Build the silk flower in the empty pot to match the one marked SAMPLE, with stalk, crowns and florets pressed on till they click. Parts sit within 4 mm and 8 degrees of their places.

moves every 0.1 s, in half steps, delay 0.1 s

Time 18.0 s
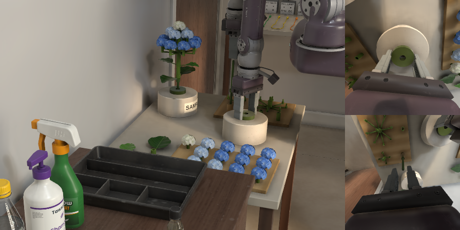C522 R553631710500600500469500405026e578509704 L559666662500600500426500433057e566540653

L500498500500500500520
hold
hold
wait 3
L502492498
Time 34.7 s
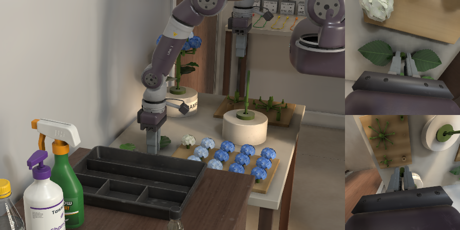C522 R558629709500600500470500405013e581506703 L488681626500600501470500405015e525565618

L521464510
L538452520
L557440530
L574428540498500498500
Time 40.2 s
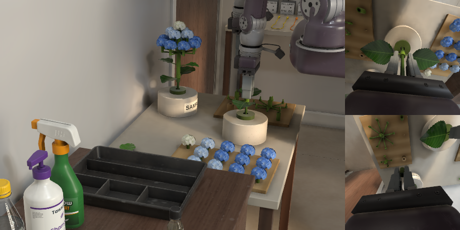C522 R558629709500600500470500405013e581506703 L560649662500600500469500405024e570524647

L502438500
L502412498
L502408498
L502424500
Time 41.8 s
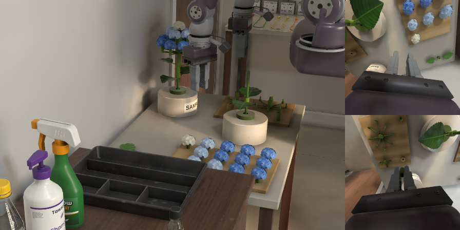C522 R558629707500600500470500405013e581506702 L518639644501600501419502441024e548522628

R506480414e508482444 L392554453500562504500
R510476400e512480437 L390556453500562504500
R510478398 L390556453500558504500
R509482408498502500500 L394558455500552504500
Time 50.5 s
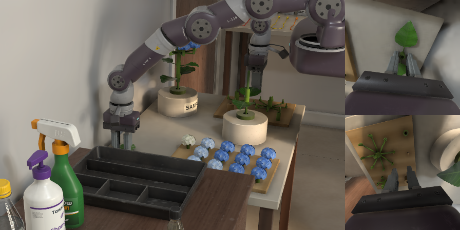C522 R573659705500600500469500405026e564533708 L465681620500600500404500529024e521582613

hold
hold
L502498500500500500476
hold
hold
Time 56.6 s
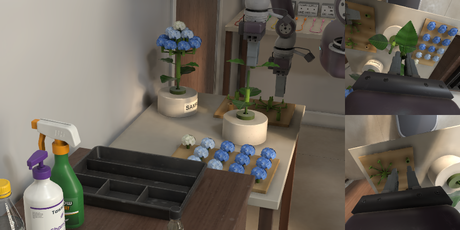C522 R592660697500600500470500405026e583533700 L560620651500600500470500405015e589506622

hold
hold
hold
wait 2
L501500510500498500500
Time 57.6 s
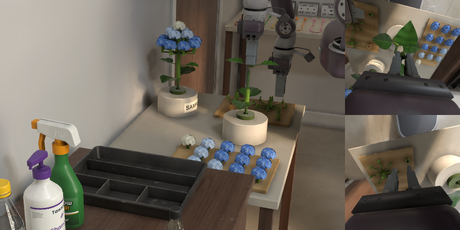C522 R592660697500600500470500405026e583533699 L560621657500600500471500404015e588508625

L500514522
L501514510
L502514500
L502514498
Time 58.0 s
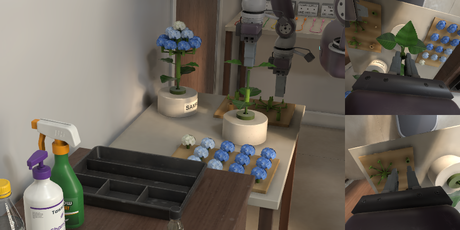C522 R592660697500600500470500405026e583533699 L559624661500600500471500404015e587511630

L500514498
L502508498
L504504496
hold
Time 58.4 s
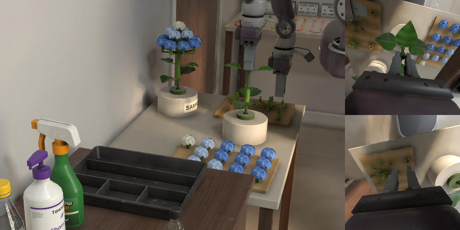C522 R592660697500600500470500405026e583533700 L559626661500600500471500404015e586512631

hold
L502520496
L502540496
L502548496
L502548496
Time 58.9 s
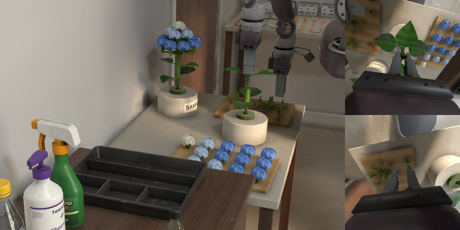C522 R592660697500600500470500405026e583533700 L559631661500600500471500404015e584515633

L502540496
L502526498
L504512496
hold
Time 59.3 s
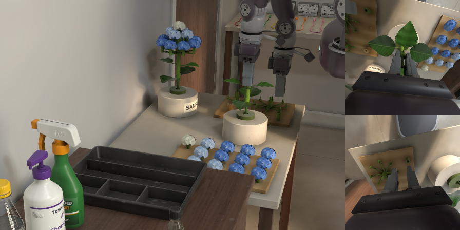C522 R592660697500600500470500405026e583533700 L559639661500600500471500404015e581521636

L502500496
hold
L502500496498500500510
L502500496498500500509
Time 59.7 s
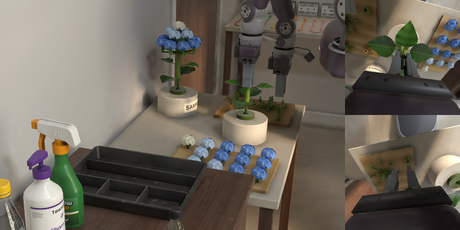C522 R592660697500600500470500405026e583533700 L559640661500600500471500404016e581522636

hold
hold
L502498500
hold
L502494498
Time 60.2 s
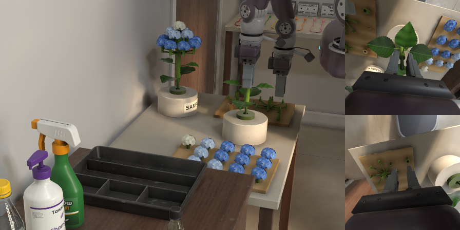C522 R592660697500600500470500405026e583533700 L559640661500600499470499404024e581522636

L500478498
L500458498
L502440498
L502432498
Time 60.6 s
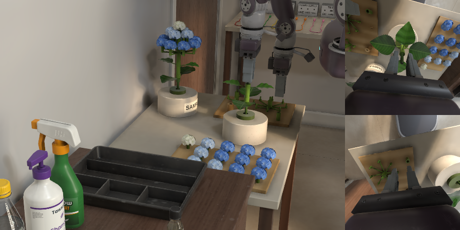C522 R592660697500600500470500405026e583533700 L559634661500600500471500404024e583518635

L503442494
L503460490500500498500
L506482479
L507498467
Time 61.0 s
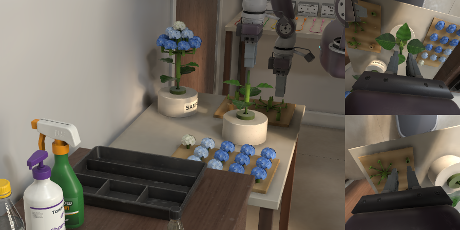C522 R592660697500600500470500405026e583533700 L560623660500600500471500404024e587510629

L511516445
L517534425500502500500
L519548411500504502500
L522560402
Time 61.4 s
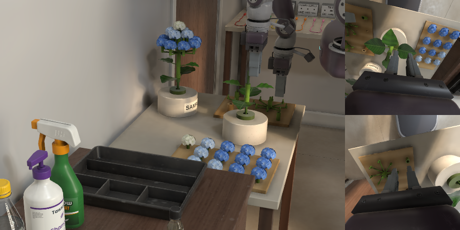C522 R592660697500600500470500405026e583533700 L562628647500600501469501405024e586509624

L522568402498502500500
R500502498 L522572404498502500500
R499516490 L521576408498502502500
R500532480 L518580415500502502500e440568480
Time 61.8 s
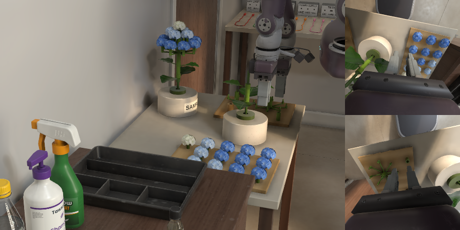C522 R592660697500600500470500405026e582534699 L567644626501600500468500405024e579517620

R498540476 L517580429
R498536478 L511574447500502502500
R501520486 L509560469
L506546484498502502500
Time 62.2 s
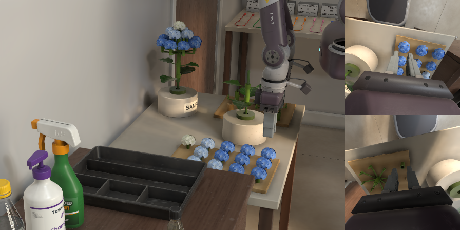C522 R591668692500600500470500405026e579542694 L570661612501600501466501406024e567533614

R502500500 L502524496
L502506500
hold
hold
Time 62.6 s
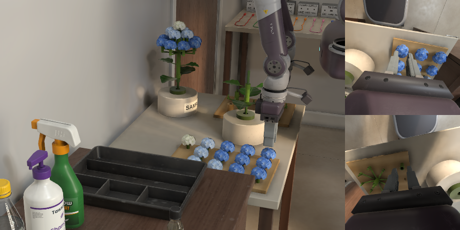C522 R591669692500600500470500405026e578543694 L571666611500600500466500406024e564539614

R502510500
R500524502
R500532502
R500534502
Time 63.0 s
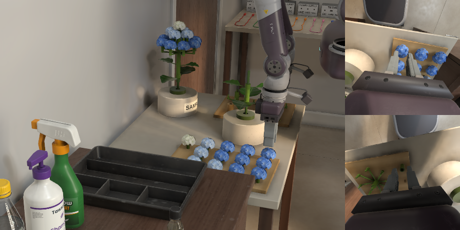C522 R591673692500600500470500405026e578546694 L571666611500600500466500406024e564539614

R502528502500502500500
R502520500
hold
hold
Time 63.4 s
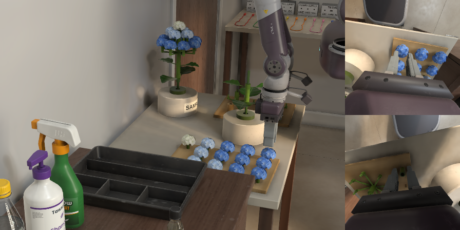C522 R591679692500600500469500405026e576553695 L571666611500600500466500406024e564539614

hold
hold
R502500500500500500474 L502500500500500500530
hold
hold
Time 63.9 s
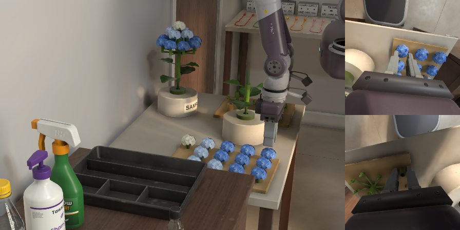C522 R591679692500600500469500405012e576553695 L571666611500600500466500406026e564540614

hold
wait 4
R502496500
R502478500
R500460498
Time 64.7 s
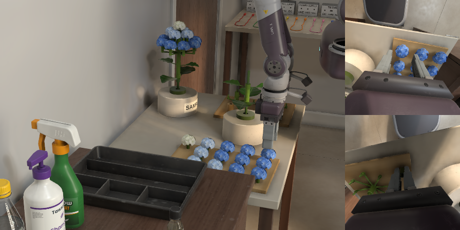C522 R591678692500600500469500405013e576553695 L571666611500600500466500406054e564540614

R500448498
R500442498 L502498498
R494444495
R485448488
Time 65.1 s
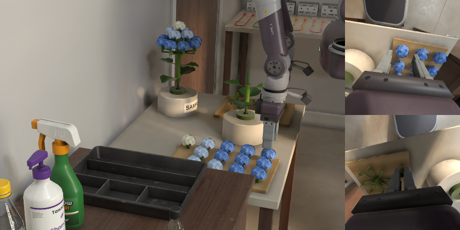C522 R591668692500600500469500405013e579542694 L571666611500600500466500406054e564540614

R470440479
R457428470
R448418461
R440410454
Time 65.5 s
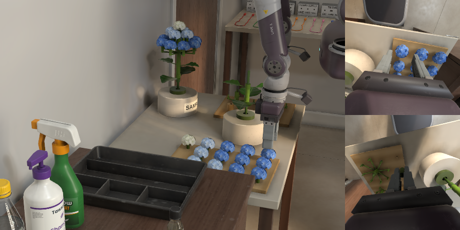C522 R585654688500600500469500405013e583527688 L571666611500600500466500406054e564540614

R436410453500498500500 L502498500
R438414456
R442418458
R446424460
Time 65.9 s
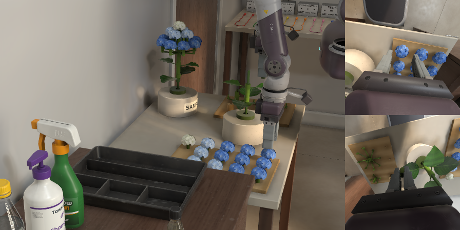C522 R571635677500600501470500405013e592511679 L571666611500600500466500406054e564540614

R459440468
R472458477
R487478491500500500500
R496492498
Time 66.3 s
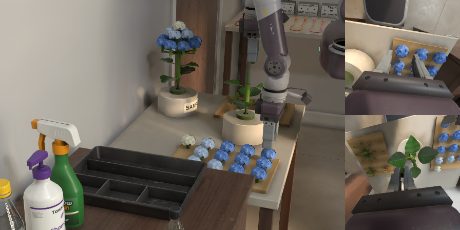C522 R562622670500600500470500405013e598505676 L571666611500600500466500406054e564540614

hold
hold
R496500480
R490504461
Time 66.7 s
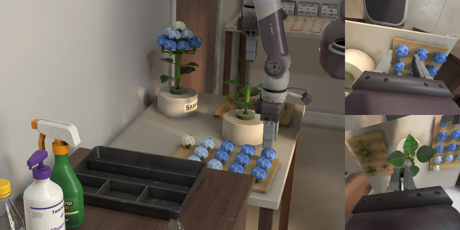C522 R561621670500600500470500405013e598505676 L571666611500600500466500406054e564539614

R490510461
R491516467
R496516481
R500516496
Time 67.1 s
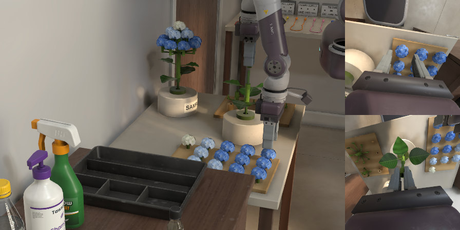C522 R559624661500600501470501405013e595508671 L571666611500600500466500406054e564539614

R504516500
R504514500
R502508500
hold
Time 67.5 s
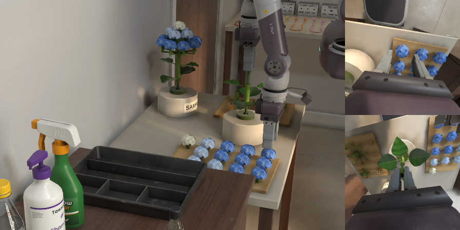C522 R559627661500600501470501405013e593510670 L571666611500600500466500406054e564539614

hold
hold
R502512500
R502528500
R502534500
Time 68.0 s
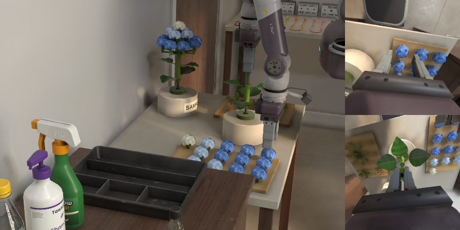C522 R559629661500600500470500405013e592511670 L571666611500600500466500406054e564539614

R502532500
R502524500
R502516500
hold
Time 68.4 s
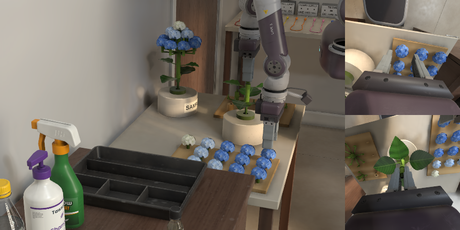C522 R559636662500600500470500405013e588516669 L571666611500600500466500406054e564539614

hold
R502502500
hold
R502498500
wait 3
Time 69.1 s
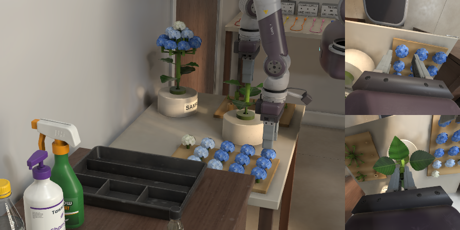C522 R559637662500600500470500405013e588517669 L571666611500600500466500406054e564540614

R502498500500500500513
hold
hold
hold
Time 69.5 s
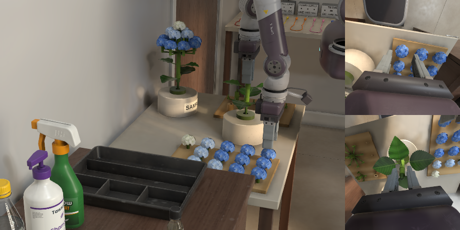C522 R559636661500600500470500405026e588517669 L571666611500600500466500406054e564539614

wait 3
R502484500
R502464500
R504450500
R504448500
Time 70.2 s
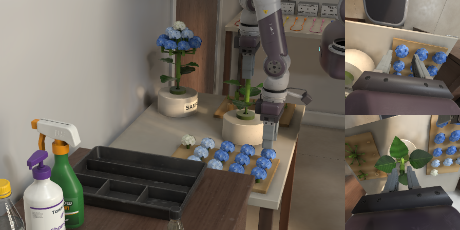C522 R559631661500600500470500405026e590514670 L571666611500600500466500406054e564539614

R505458507
R510476519
R519496534
R527512549
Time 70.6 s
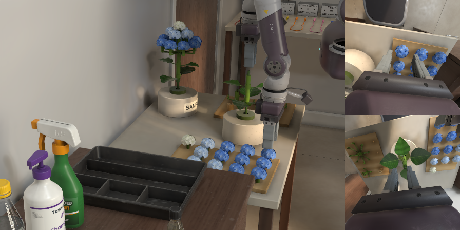C522 R560624664500600500470500405026e595508672 L571666611500600500466500406054e564539614

R536532566
R546548583
R549558589
R551564591
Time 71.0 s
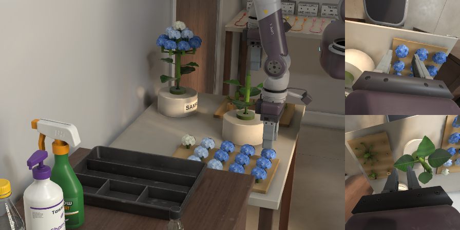C522 R568633680500600500470500405026e594510680 L571666611500600500466500406054e564539614

R551568591
R549568589500502502500
R549568589
R547570589500500500500
